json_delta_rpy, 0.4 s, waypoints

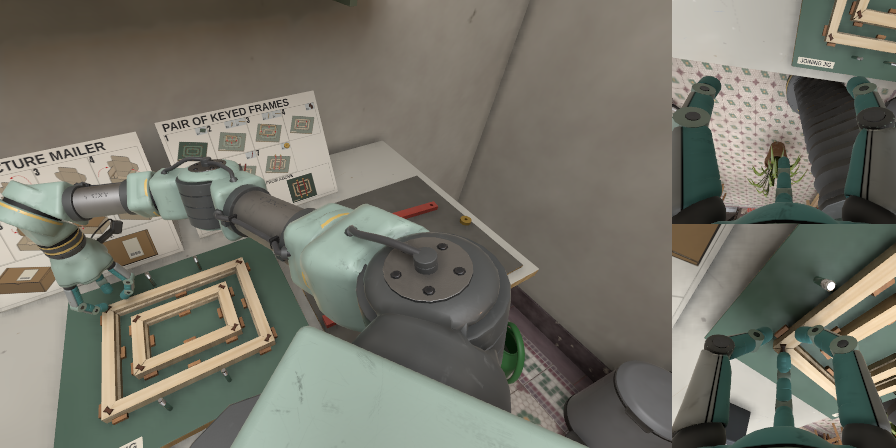R 628 -209 61, 0 0 -100, -93 36 0, 30, tips 0 -24 147, 20 12 147, -20 11 147. L 444 86 279, 0 0 -100, 0 -100 0, 142, tips 0 82 147, 71 -41 147, -71 -41 147. Base. Head -65 44. Camera 62 -75 619, 29 -65 -70, -91 -42 0

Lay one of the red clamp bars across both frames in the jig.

{"right": {"position": {"x": -47.9, "y": -56.4, "z": 37.4}, "rotation": {"roll": 0.0, "pitch": -0.1, "yaw": 4.4}, "grip": 0.33, "thumb": {"thumb_x": 0.0, "thumb_y": -7.3, "thumb_z": 0.0}, "index": {"index_x": 7.1, "index_y": 3.8, "index_z": 0.0}, "middle": {"middle_x": -7.6, "middle_y": 4.5, "middle_z": 0.2}}, "left": {"position": {"x": -0.6, "y": -0.1, "z": 0.7}}, "base": {"forward": 0.1, "left": -0.1, "turn_left": 0.0}}
